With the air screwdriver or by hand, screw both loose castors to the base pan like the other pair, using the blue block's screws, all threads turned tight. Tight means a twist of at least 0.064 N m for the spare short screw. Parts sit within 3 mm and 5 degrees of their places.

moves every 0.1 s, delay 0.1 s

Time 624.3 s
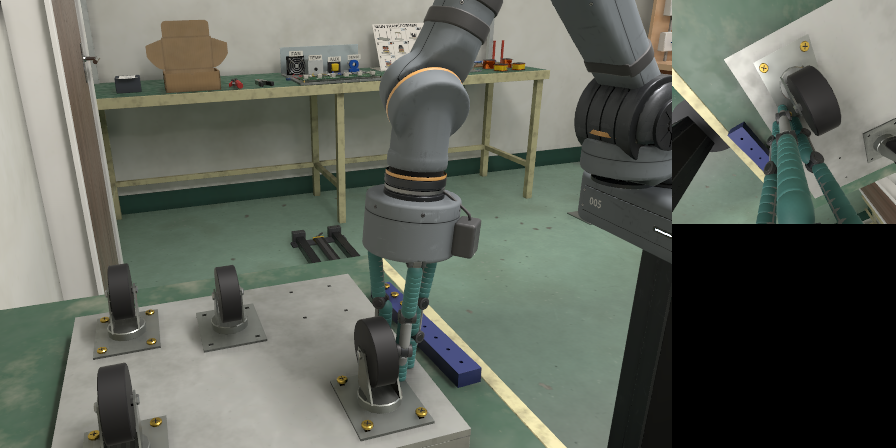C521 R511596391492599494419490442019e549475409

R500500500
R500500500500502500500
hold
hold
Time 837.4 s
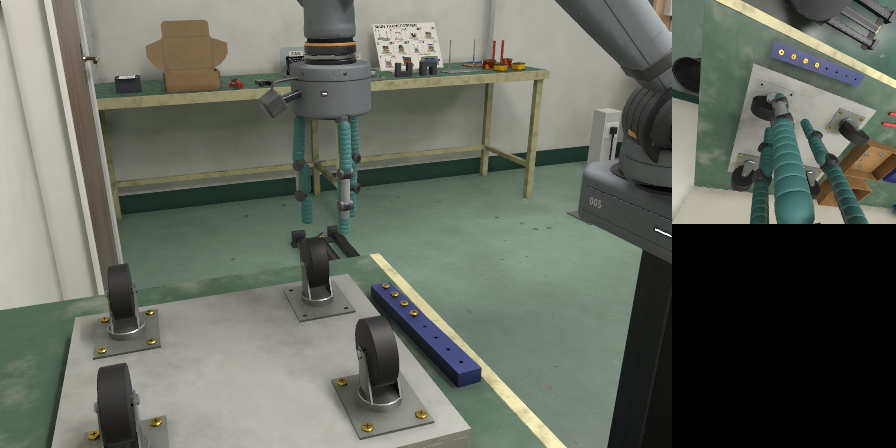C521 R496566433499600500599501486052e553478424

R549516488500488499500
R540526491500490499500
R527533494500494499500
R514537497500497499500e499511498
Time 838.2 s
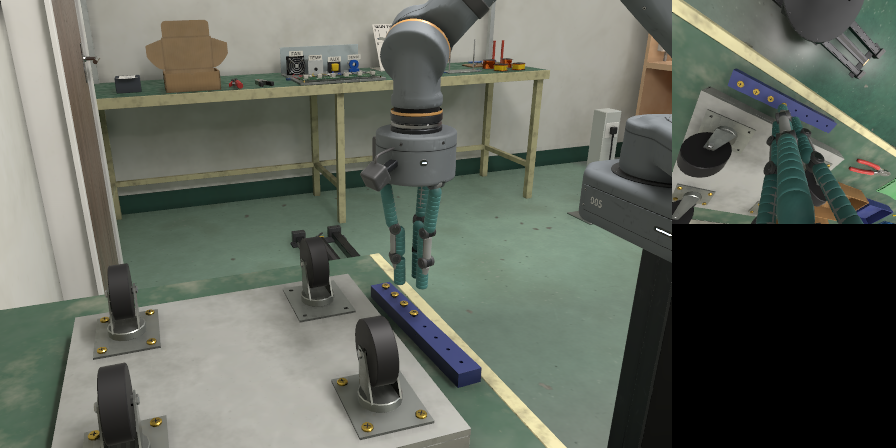C521 R520588427500600500600500506020e565478420

R500510500
R500505500
R500502500
R500501500
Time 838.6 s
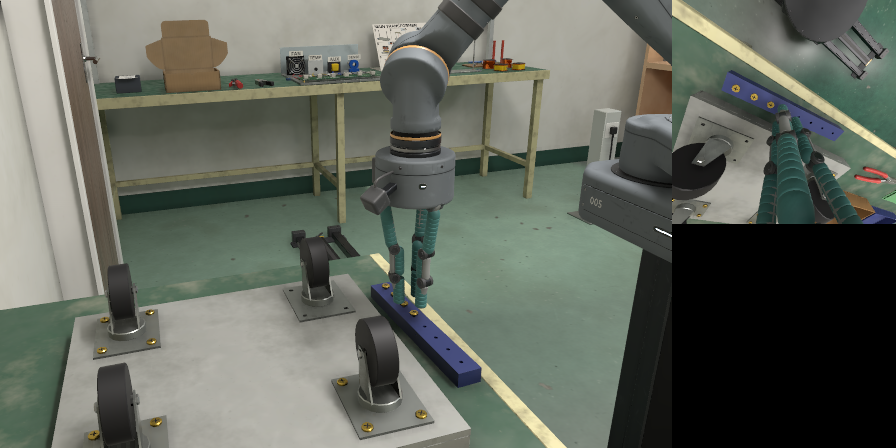C521 R520594427500600500600500506020e563480420

hold
hold
hold
R501504500500498500500
R502508500500497500500
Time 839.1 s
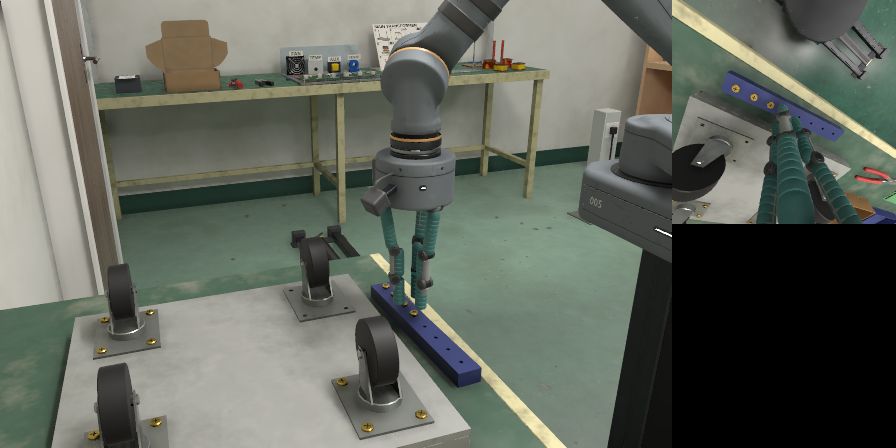C521 R520594427500600500600500506020e563481420

R502510499500497500500
R501509499
R500506499
R500504500
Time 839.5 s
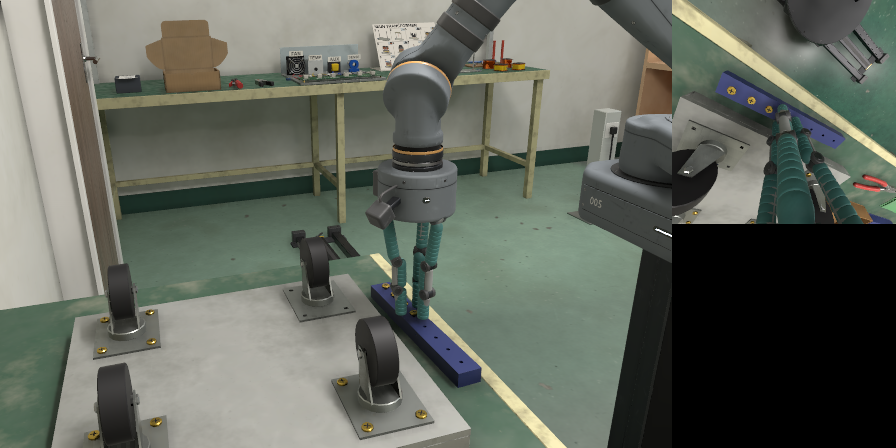C521 R521598427500600500600500510020e562482420

hold
hold
hold
R500500500501499500480
hold
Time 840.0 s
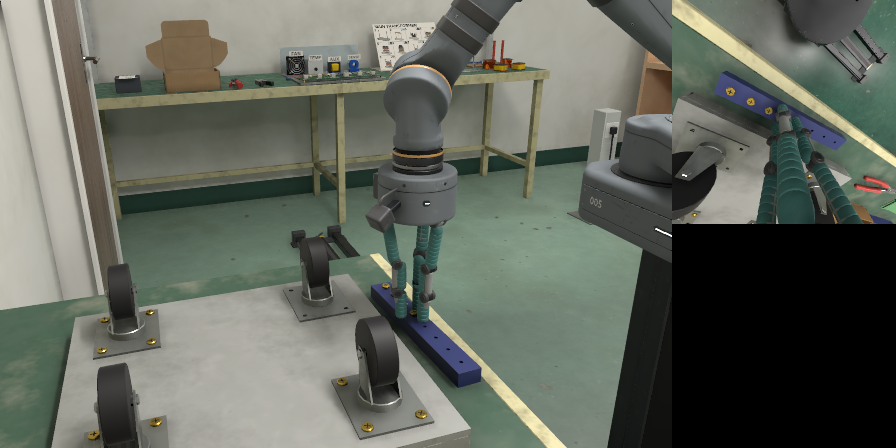C521 R521599427500600500600500509020e561483421

R500500499500500500500
hold
hold
hold
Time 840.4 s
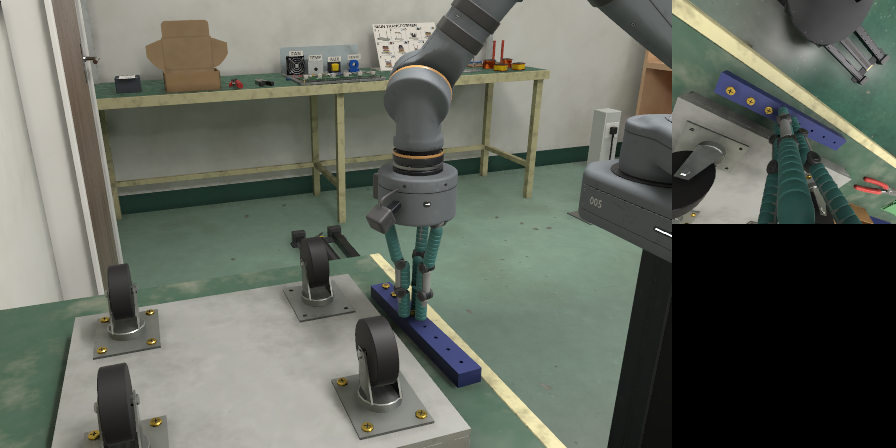C521 R521599427500600500599500510011e561483420

hold
hold
hold
hold
R500496500
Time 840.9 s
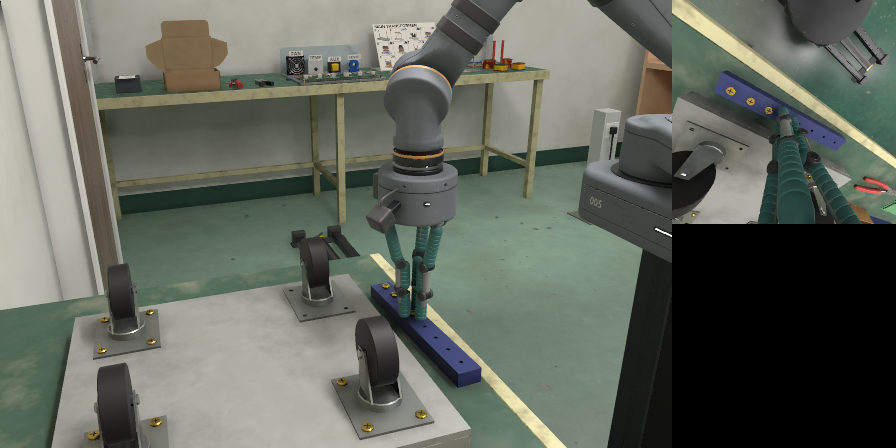C521 R521599427500600500600500510011e561483420

R500492500
R499486500500499500500
R495482501500498500500
R485484501500493500500
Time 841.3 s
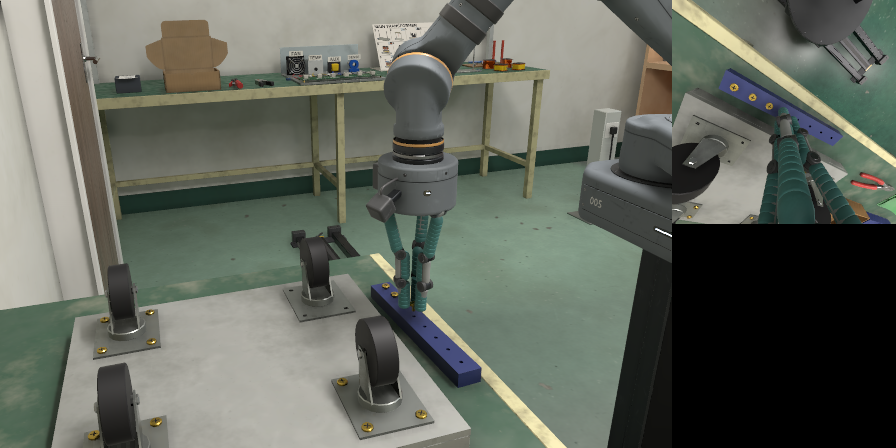C521 R520596427500600500599500511010e563481420

R473489501500488499500
R462494502500483499500
R457497502499480500500
R462500502499483501500
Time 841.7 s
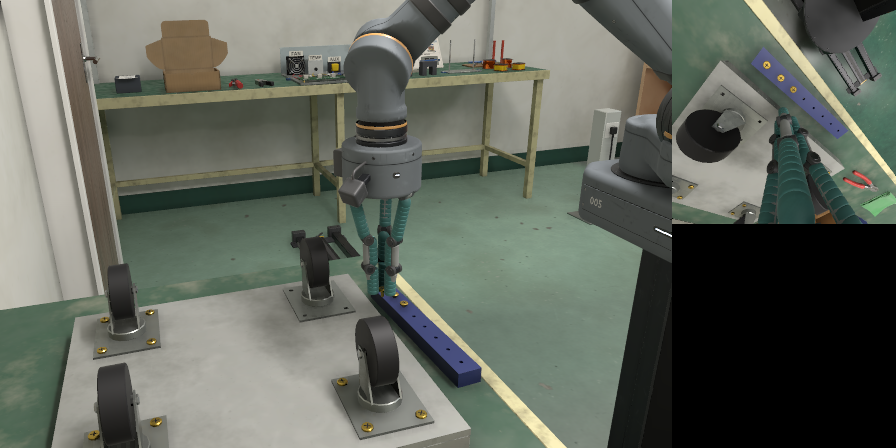C521 R507590428501600501595499531011e556482420

R472503502499487501500
R485504500500493501500
R494503500500497501500
R499502500
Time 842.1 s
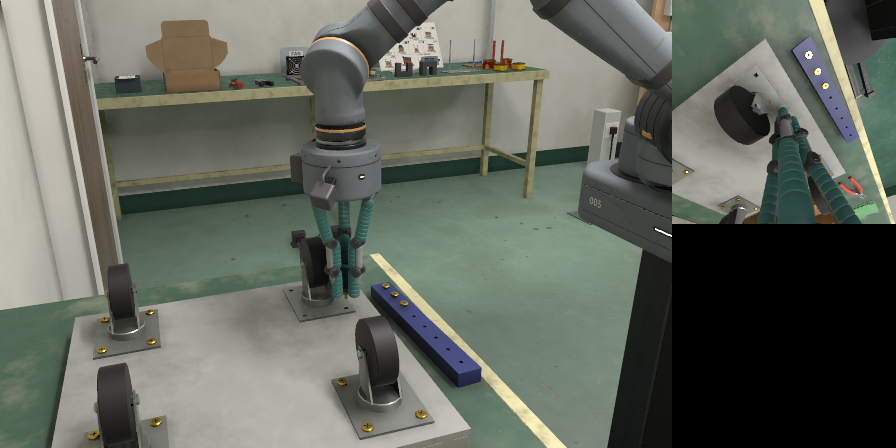C521 R497591428501600500589499546011e547486422

R500501500
hold
hold
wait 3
R500503500
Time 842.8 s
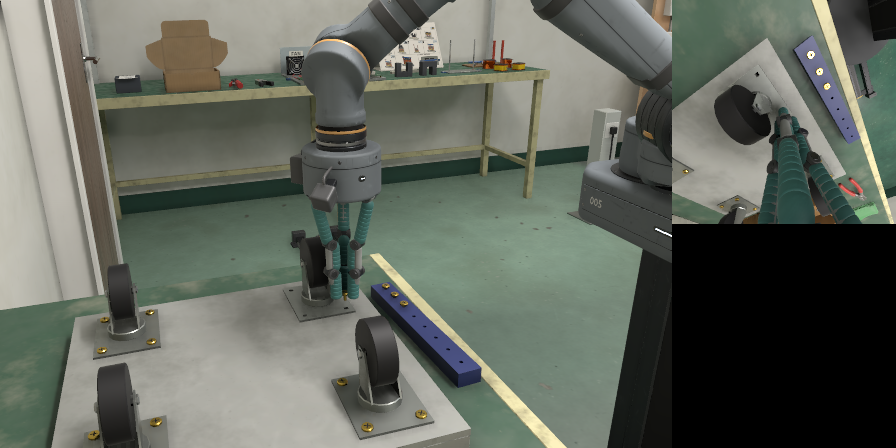C521 R497592428500600500588500547011e546486422

R501506499
R501506499
R500505500
R500504500
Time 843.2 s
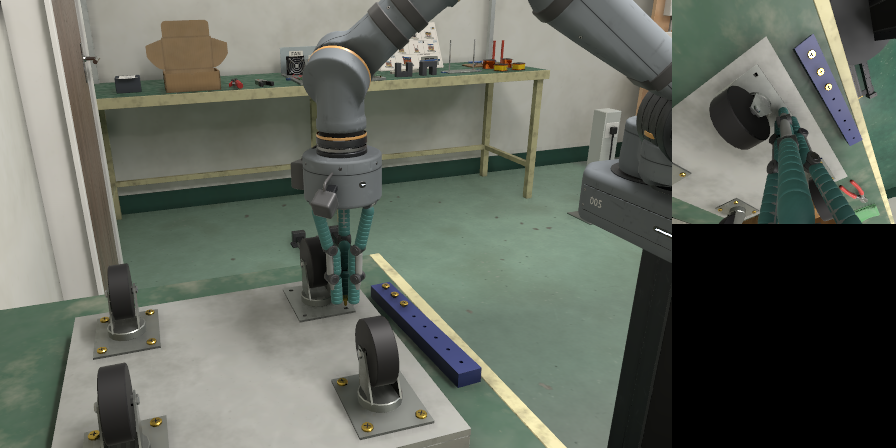C521 R497594428500600500588500547011e546487422

R500504500
R500504500
R500503500
R500503500
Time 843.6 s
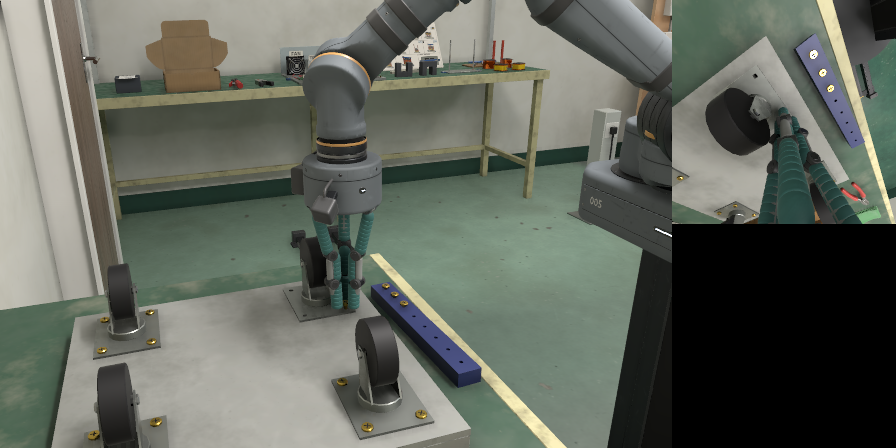C521 R497595428500600500588500547011e545488422

hold
hold
R500501500500500500510
R500501500500500500505
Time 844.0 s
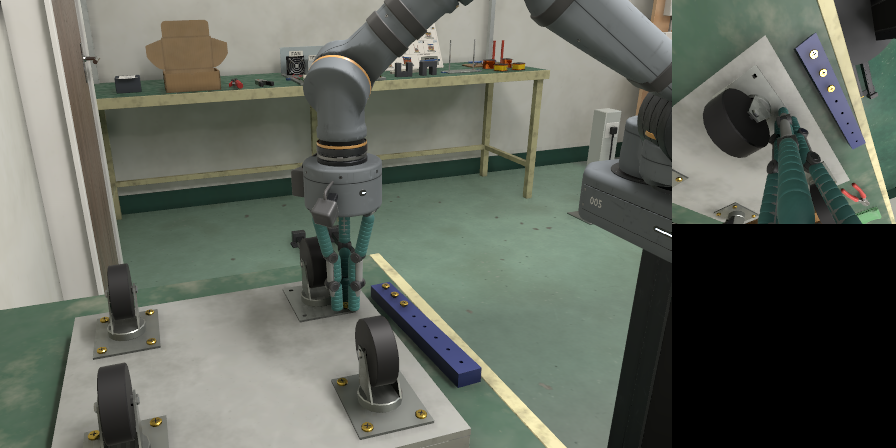C521 R497596428500600500588500547010e545489422

hold
R500500500
R500499500
R500496500
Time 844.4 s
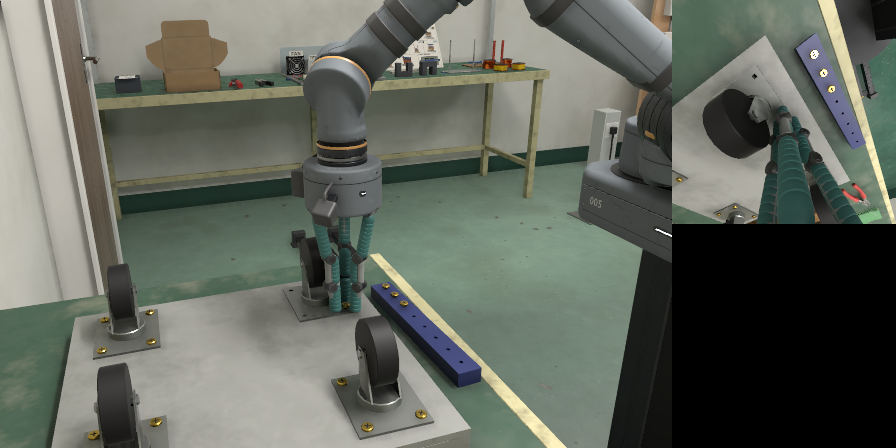C521 R497596428500600500588500547016e545489422

R501492501500501500500
R506488502500504500500
R514487504500508500504
R527491507500515500500
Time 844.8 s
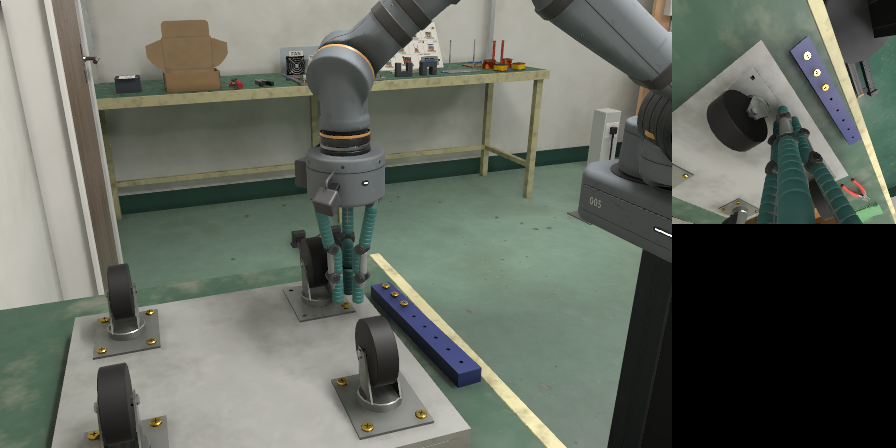C521 R499592429500600500590500543016e547486422

R537497511500521500500e528489503
R538501511500522500500e528491503
R533504510500519499500e522492502
R521506506501512499500e512497502
